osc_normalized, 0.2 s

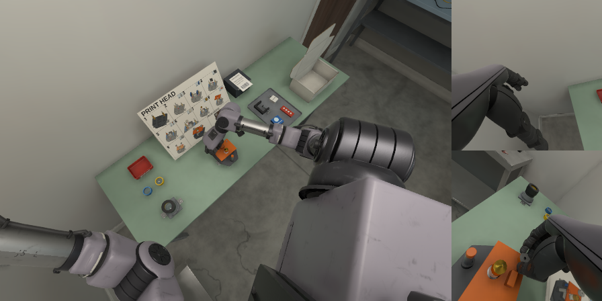R 364 -344 934, -1 -1 -100, 44 90 -1, 14, tips 15 31 124, 22 60 125, 5 59 126, -11 40 60, -27 38 54. L 607 140 1349, 0 0 -100, -100 0 0, 96, tips 15 12 123, 26 -105 124, 5 -106 125, -16 -106 122, -40 -102 103. Base. Head -66 68. Camera 183 -52 1764, 15 -34 -93, -92 -40 0

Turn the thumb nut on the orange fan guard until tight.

[0.002, 0.003, -0.007, 0.002, 0.004, -0.669, 1.00, 0.002, 0.021, -0.007, 0.000, -0.005, -0.006, 0.000, -0.006, -0.006, 0.000, 0.006, -0.016, 0.000, 0.001, -0.007, 0.000, 0.000, 0.000, 0.000, 0.000, 0.000, -1.00, 0.000, 0.000, 0.000, 0.000, 0.000, 0.000, 0.000, 0.000, 0.000, 0.000, 0.000, 0.000, 0.000, 0.000, 0.000, 0.000, 0.000, 0.000, 0.000, 0.000]
